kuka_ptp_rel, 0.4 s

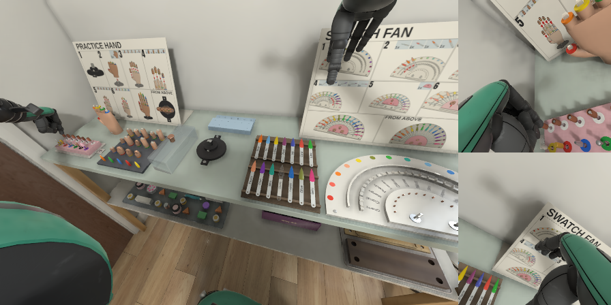R joints 111 17 -69 83 -120 97 -121, 601 2 257, 0 0 -100, 100 0 0, 96, tips 15 -12 123, 21 106 124, 4 106 125, -13 107 122, -28 104 102. L joints 19 73 34 42 63 -60 -35, 367 861 61, 0 20 -98, -88 -46 -9, 0, tips 21 -44 80, 17 -48 124, 6 -44 75, -10 -40 67, -22 -39 60. Torso joints 161. Camera 181 35 402, 61 35 -71, 40 -91 -10

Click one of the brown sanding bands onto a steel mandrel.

R: PTP_REL {A1 -0.07, A2 0.39, A3 0.12, A4 0.43, A5 0.08, A6 0.03, A7 0.05}
L: PTP_REL {A1 -1.57, A2 0.67, A3 2.24, A4 1.77, A5 -0.64, A6 -1.67, A7 1.18}
